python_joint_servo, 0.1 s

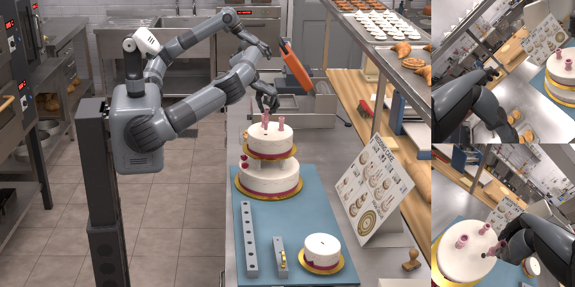R joints 115 18 -83 66 -101 87 -95, 548 168 378, 0 -1 -100, 97 -23 0, 15, tips 17 32 123, 25 63 125, 6 63 125, -14 42 56. L joints 35 96 -5 87 102 -82 -7, 545 514 481, 0 0 -100, -96 27 0, 96, tips 17 37 106, 32 -130 106, 6 -131 107, -20 -130 104. Torso joints 813. Base. Camera 147 -1612 1138, 10 89 -45, 99 -12 -2
right.servo_j([2.004, 0.313, -1.445, 1.147, -1.756, 1.519, -1.665])
right.gripper.move(0.015)
right.move_thumb(0.017, 0.032, 0.123)
right.move_index(0.025, 0.063, 0.125)
right.move_middle(0.006, 0.063, 0.125)
right.move_ring(-0.014, 0.042, 0.056)
left.servo_j([0.603, 1.677, -0.080, 1.515, 1.783, -1.430, -0.131])
left.gripper.move(0.096)
left.move_thumb(0.017, 0.037, 0.106)
left.move_index(0.032, -0.130, 0.106)
left.move_middle(0.006, -0.131, 0.107)
left.move_ring(-0.020, -0.130, 0.104)
torso.move(0.813)
base.move(0.000, 0.000, 0.000)

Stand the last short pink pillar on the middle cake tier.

right.servo_j([1.991, 0.311, -1.455, 1.157, -1.768, 1.501, -1.645])
right.gripper.move(0.000)
right.move_thumb(0.018, 0.044, 0.120)
right.move_index(0.024, 0.056, 0.123)
right.move_middle(0.006, 0.056, 0.122)
right.move_ring(-0.013, 0.042, 0.056)
left.servo_j([0.603, 1.677, -0.079, 1.516, 1.784, -1.430, -0.130])
left.move_index(0.031, -0.129, 0.107)
left.move_middle(0.006, -0.131, 0.108)
